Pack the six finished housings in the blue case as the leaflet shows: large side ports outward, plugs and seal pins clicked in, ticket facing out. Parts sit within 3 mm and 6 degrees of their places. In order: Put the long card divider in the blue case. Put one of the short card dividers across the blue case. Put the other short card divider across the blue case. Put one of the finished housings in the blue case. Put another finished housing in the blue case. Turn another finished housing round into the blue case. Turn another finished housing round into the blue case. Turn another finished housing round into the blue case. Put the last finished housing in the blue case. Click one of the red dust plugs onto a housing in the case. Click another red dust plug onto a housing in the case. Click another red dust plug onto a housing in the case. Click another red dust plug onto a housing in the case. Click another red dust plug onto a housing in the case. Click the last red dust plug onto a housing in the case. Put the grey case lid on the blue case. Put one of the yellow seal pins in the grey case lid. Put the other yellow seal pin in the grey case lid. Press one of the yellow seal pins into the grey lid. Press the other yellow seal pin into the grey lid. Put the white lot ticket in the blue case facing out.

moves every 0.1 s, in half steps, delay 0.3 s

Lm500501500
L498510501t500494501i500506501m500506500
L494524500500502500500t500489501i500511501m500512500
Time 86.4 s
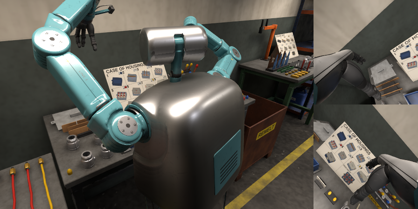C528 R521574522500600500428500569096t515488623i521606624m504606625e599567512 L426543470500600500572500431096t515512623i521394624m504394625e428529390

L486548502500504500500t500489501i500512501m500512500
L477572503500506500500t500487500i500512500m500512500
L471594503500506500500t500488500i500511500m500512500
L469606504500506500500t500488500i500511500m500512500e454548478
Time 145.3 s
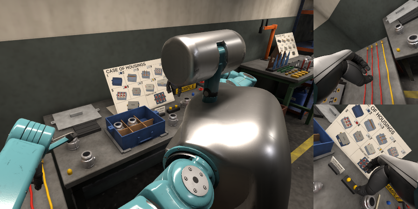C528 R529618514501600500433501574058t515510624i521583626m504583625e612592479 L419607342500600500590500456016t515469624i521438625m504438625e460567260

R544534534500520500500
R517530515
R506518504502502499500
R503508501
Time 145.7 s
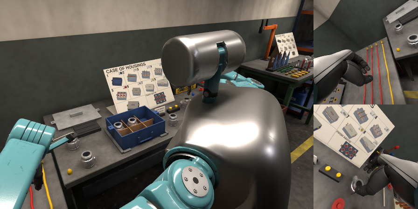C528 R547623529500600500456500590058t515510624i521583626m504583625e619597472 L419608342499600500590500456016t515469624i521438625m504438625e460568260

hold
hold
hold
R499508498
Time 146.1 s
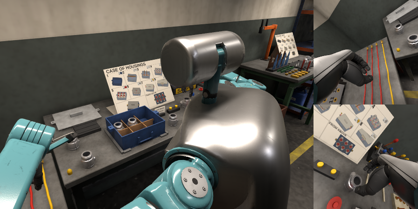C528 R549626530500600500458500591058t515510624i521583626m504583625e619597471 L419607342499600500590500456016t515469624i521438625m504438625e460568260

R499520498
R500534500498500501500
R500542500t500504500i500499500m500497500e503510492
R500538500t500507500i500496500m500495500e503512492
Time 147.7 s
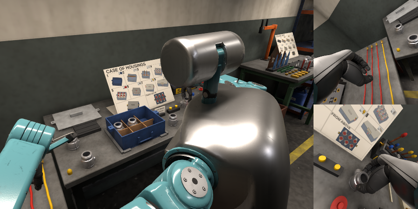C528 R548636529500600500458500591038t515519624i521572626m504573625e620599469 L419607342500600500590500456016t515469624i521438625m504438625e460568260

R500454500t501516497i499489498
R500430500e494492511
R494424491500492500500t501519496i499487497m501494498e487492516
R484436481500478500500t502521495i499485496m501493498
R478456472500466500500t502523494i499484496m501492498
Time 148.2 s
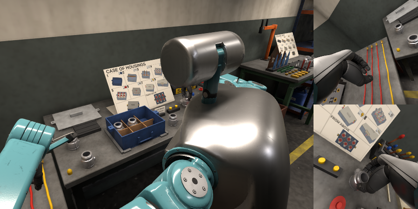C528 R549630529500600500458500591037t515521624i521572626m504573625e620597471 L419607342500600500590500456016t515469624i521438625m504438625e460567260

R475470469500462500500
R475480469500460500500
R475484469500460500500e495504504
R474484467500460500500
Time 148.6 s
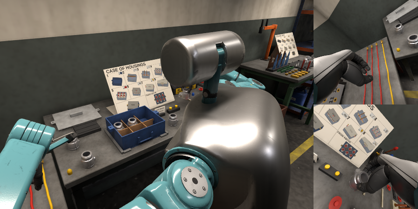C528 R545618525500600500443500582036t515521624i521572625m504572625e618596473 L419608342500600500590500456016t515469624i521438625m504438625e460567260

R474486467500462500500
R474488467500462500500
R474488467500460500500
R474488467498460501500e486498514
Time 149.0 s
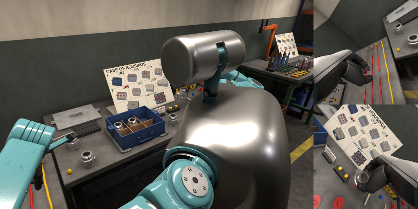C528 R540615519500600500424500565036t515521624i521572625m504572625e617596473 L419607342500600500590500456016t515469624i521438625m504438625e460567260

R475490469498460501500
R475490469500460500500
R476490467500462500500
R476490467500462500500
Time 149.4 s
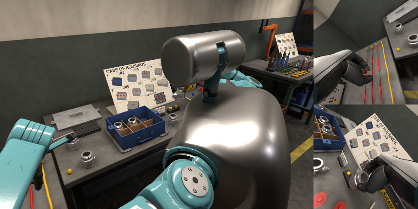C528 R534612512500600500407500537036t515521624i521572625m504572625e615595477 L419608342500600500590500456016t515469624i521438625m504438625e460567260

R474492467498460501500
R474492467498460501500
R475492469500462500500e476488521
R475492469500462500500e474488521
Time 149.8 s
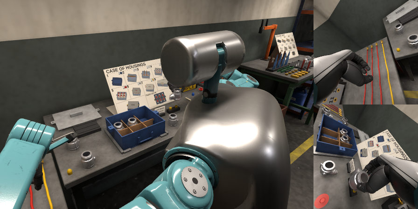C528 R529610505500600501400500509036t515521624i521572625m504572625e612592480 L419607342499600500590500456016t515469624i521438625m504438625e460567260

R474492467500460500500
R474494467500460500500
R474494467500462500500
R474494467498462501500
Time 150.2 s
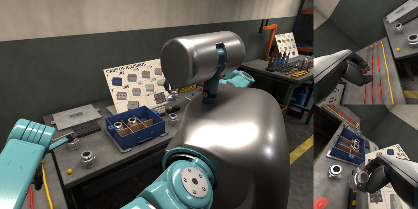C528 R523609498500600500402500481036t515521624i521572625m504572625e607589484 L419608342500600500590500456016t515469624i521438625m504438625e460568260

R475494469498460501500
R475494469500460500500
R476496467500462500500
R476496467500462500500
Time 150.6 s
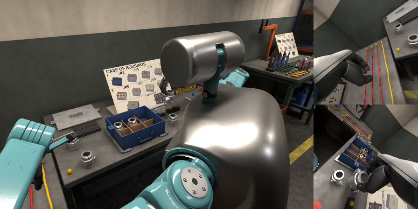C528 R519608492500600500410500457036t515521624i521572625m504572625e602585487 L419607342499600500590500456016t515469624i521438625m504438625e460568260

R475496469500460500500
R475496469500460500500
R474496467500462500500
R474498467500462500500e453470511
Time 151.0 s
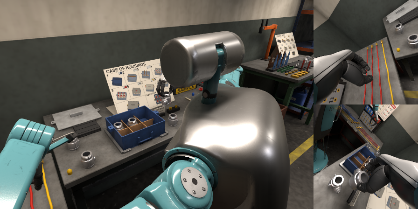C528 R513607484500600500428500430036t515521624i521572625m504572625e593579492 L419607342499600500590500456016t515469624i521438625m504438625e460568260

R474498467500460500500e452468509
R475498469500460500500e450468510
R475500469500462500500e449474508
R474500467500462500500e444474506
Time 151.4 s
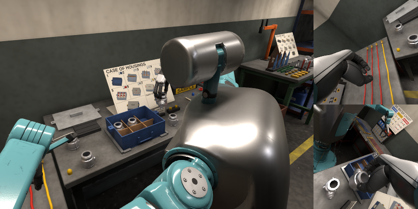C528 R507606478500600500451500413036t515521624i521572625m504572625e583572495 L419607342499600500590500456016t515469624i521438625m504438625e460567260

R476502467500460500500
R474502467500460500500
R474504467500462500500
R475508469500462500500
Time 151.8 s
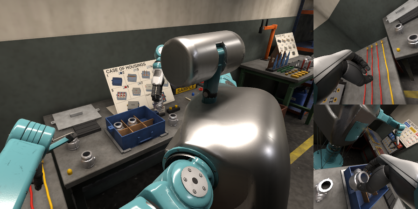C528 R502606471500600501478501402036t515521624i521572625m504572625e572567496 L419608342500600500590500456016t515469624i521438625m504438625e460568260

R478514472500466500500
R483520479500474500500
R490526487500484500500
R496522495
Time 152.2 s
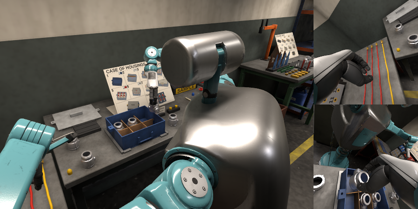C528 R497607465500600501503501400036t515521624i521572625m504572625e562565496 L419607342499600500590500456016t515469624i521438625m504438625e460567260

R499512498
hold
hold
hold
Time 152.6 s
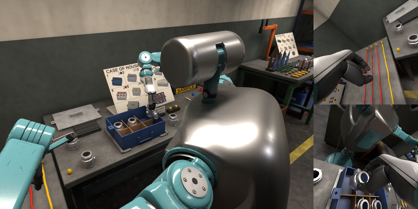C528 R495612462500600501517501401036t515521624i521572625m504572625e556565496 L419607342500600500590500456016t515469624i521438625m504438625e460567260

R503512501498504501500e506498500
R505528502496506502500
R504550500
R503570501500502500500
